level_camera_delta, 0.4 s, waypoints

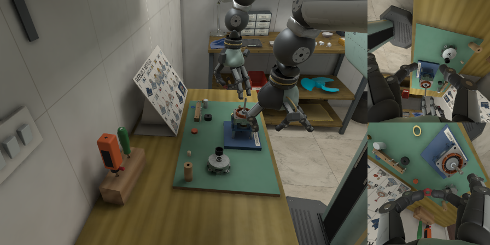R 146 396 780, -8 99 -6, 68 1 -73, 12, tips 0 -18 129, 23 83 142, 0 12 131, -23 82 143. L 214 380 504, 0 99 17, -100 0 -1, 45, tips 0 32 145, 23 -102 129, 0 -30 146, -23 -102 129. Base. Camera 1459, -2 58 82, 100 4 0

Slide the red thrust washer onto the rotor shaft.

R564497464500500499488t500504498i500499501m500494497r500500500 L500500500500500500501t500501500i500500500m500500500r500500500 B500500500
